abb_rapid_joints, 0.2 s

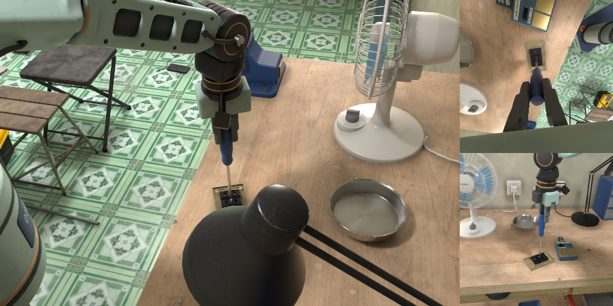R joints 61 50 60 99 -49 61 -57, 551 -207 190, 0 0 -100, -95 31 0, 19. Torso joints 248. Camera 269 -782 775, 32 65 -69, 87 -49 -5
MoveAbsJ [61.5,50.0,59.6,99.0,-48.8,61.1,-56.8], vmax, fine, tool0;
g_MoveTo 18.8;
Set_torso [247.8];

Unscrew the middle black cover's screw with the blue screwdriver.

MoveAbsJ [57.5,45.2,51.7,99.6,-41.7,56.5,-21.5], vmax, fine, tool0;
g_MoveTo 0.0;
Set_torso [249.0];
